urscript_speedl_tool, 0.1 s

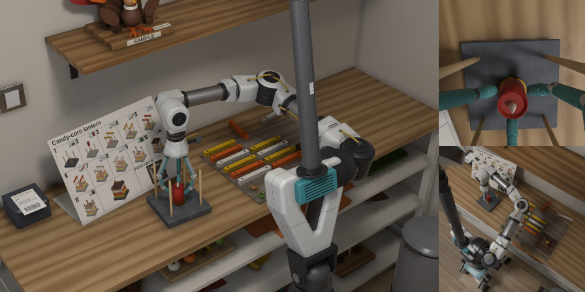R -142 1399 1776, 0 100 -1, -2 -1 -100, 48, tips 0 -31 200, 26 15 199, -26 15 199. Base. Camera 1482, 0 57 82, 100 0 0

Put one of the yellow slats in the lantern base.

speedl(in_tool([0.000, 0.007, -0.151, 0.00, 0.00, 0.00]), a=5)
rq_move(192)
set_thumb([0.000, 0.049, 0.000])
set_index([-0.031, -0.021, 0.010])
set_middle([0.026, -0.022, 0.010])
set_base([0.000, 0.000, 0.00])
